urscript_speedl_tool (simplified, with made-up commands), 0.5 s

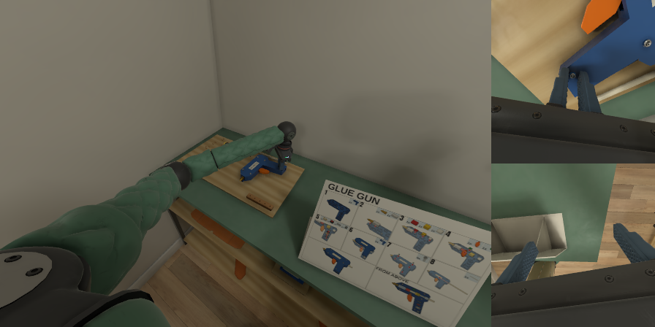R 720 312 273, 0 100 0, 94 0 -34, 110. L 177 624 707, 0 100 0, -17 0 98, 15. Base. Head 20 40. Camera 1480, 0 65 76, 100 1 0

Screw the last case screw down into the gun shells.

right: speedl(in_tool([0.000, 0.000, 0.000, 0.00, 0.00, 0.00]), a=5)
right: rq_move(0)
left: speedl(in_tool([0.000, -0.001, 0.001, 0.00, 0.00, 0.01]), a=5)
left: rq_move(240)
set_base([0.000, 0.000, 0.000])
set_head([0.00, 0.00])
